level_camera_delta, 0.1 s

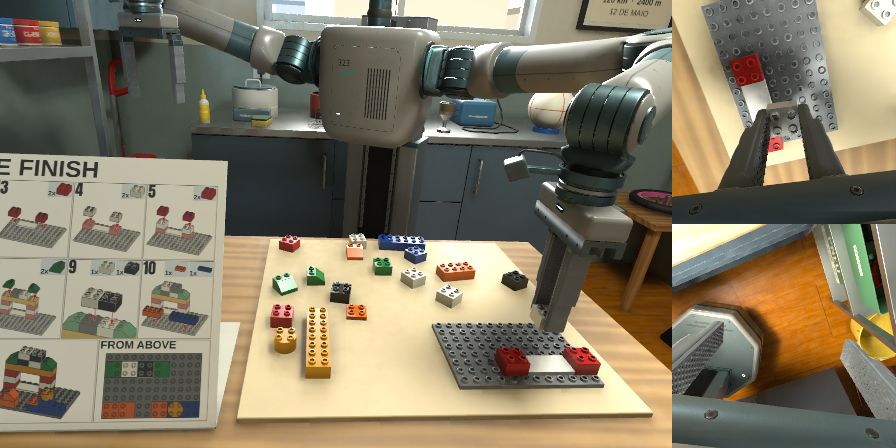R -402 128 991, 0 100 0, -90 0 44, 128. L 304 319 475, 0 100 1, 3 -1 100, 30. Base. Camera 399, 2 39 92, 100 -5 0

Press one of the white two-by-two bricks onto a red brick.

R500500500 L535506479500491499488 B500500500
